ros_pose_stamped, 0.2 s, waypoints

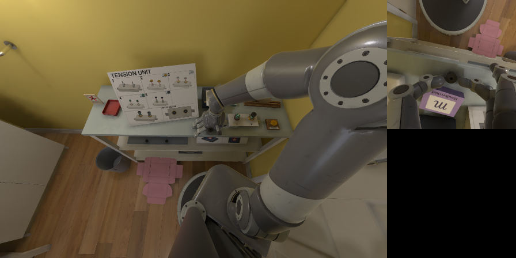R 334 291 18, 0 0 -100, -65 76 1, 27, tips 0 -26 158, 30 95 176, 0 24 161, -30 95 176. Camera -8 190 712, 37 24 -90, 54 -84 0
pose: {position: {x: 0.3337, y: 0.2914, z: 0.0183}, orientation: {x: 0.346, y: -0.938, z: -0.002, w: 0.002}}
gripper: {position: 0.0270}
thumb: {thumb_x: 0.0000, thumb_y: -0.0263, thumb_z: 0.1584}
index: {index_x: 0.0303, index_y: 0.0949, index_z: 0.1762}
middle: {middle_x: 0.0000, middle_y: 0.0240, middle_z: 0.1609}
ring: {ring_x: -0.0303, ring_y: 0.0949, ring_z: 0.1764}

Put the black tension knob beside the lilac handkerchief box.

pose: {position: {x: 0.3336, y: 0.2915, z: 0.0181}, orientation: {x: 0.346, y: -0.938, z: 0.000, w: 0.002}}
gripper: {position: 0.0298}
thumb: {thumb_x: 0.0000, thumb_y: -0.0273, thumb_z: 0.1584}
index: {index_x: 0.0303, index_y: 0.0949, index_z: 0.1761}
middle: {middle_x: 0.0000, middle_y: 0.0247, middle_z: 0.1609}
ring: {ring_x: -0.0303, ring_y: 0.0951, ring_z: 0.1760}
